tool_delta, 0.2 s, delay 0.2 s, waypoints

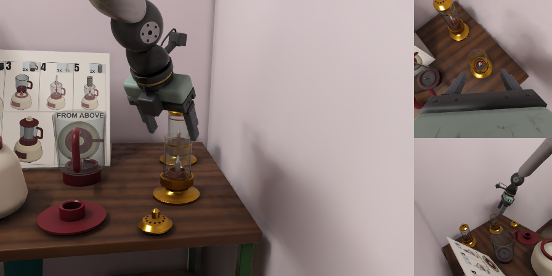R -55 197 705, 21 85 49, 91 0 -41, 79. Camera 1106, 2 29 96, 100 -5 0

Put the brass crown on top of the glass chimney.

R406518502484498525476
